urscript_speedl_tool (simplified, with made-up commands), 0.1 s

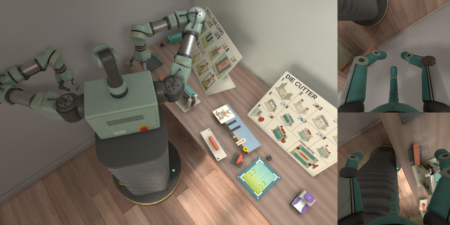R -150 926 810, 0 100 0, 96 0 -28, 142, tips 0 -80 147, 82 47 138, -83 48 139. L -561 982 720, 0 100 0, -80 0 -59, 38, tips 0 27 147, 23 -13 147, -24 -14 147. Base. Camera 1110, -1 87 49, 100 1 0

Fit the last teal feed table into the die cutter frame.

right: speedl(in_tool([-0.007, 0.001, -0.003, 0.00, 0.00, 0.00]), a=5)
right: rq_move(0)
right: set_thumb([0.000, 0.000, 0.000])
right: set_index([0.000, 0.000, 0.000])
right: set_middle([0.000, 0.000, 0.000])
left: speedl(in_tool([0.007, 0.003, -0.003, 0.00, 0.00, 0.00]), a=5)
left: rq_move(186)
left: set_thumb([0.000, 0.000, 0.000])
left: set_index([0.000, 0.000, 0.000])
left: set_middle([0.000, 0.000, 0.000])
set_base([0.080, 0.019, 0.44])
